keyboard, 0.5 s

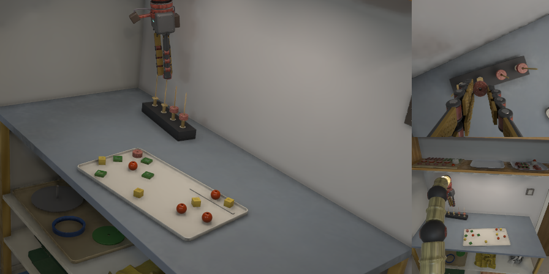R -56 527 1677, 15 99 4, 29 0 -96, 24. Base. Camera 691, 5 40 92, 99 -12 0

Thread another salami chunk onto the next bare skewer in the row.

> a1 f40 x12
